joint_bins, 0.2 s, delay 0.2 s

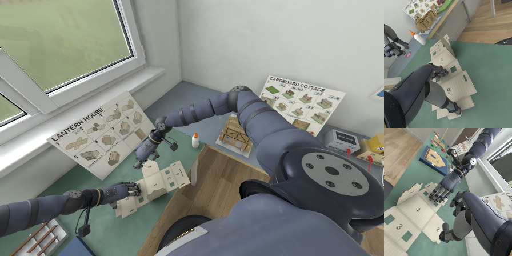R joints 77 32 -105 94 114 -35 -59, 459 -2 115, 3 13 -99, -17 98 12, 29, tips 16 16 107, 16 78 107, 6 44 74, -10 40 66, -21 39 60. L joints 88 40 -143 102 -21 10 79, 394 148 14, 1 -2 -100, -2 100 -2, 94, tips 15 9 124, 21 -101 125, 5 -100 124, -13 -102 122, -28 -101 104. Torso joints 721. Base. Camera 115 -41 690, 56 -34 -75, -52 -86 0

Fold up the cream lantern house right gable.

115 108 135 84 138 111 91 77 128 128 128 128 128 128 128 128 128 128 128 128 128 128 128 129 128 128 128 128 128 128 246 128 128 128 128 128 128 128 128 128 128 128 128 128 128 128 127 128 128 128
